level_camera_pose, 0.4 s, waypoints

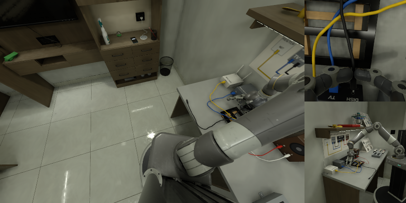R 679 688 349, 0 100 -4, -33 4 94, 1, tips 0 -16 158, 30 103 172, 0 8 160, -30 103 172. Base. Camera 741, 0 86 51, 100 0 0
R670672337500600496467504594001t500500500i500500500m500500500r500500500 B500500500

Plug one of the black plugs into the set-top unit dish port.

R672678338501600497467503594000t500504498i500504498m500495498r500504498
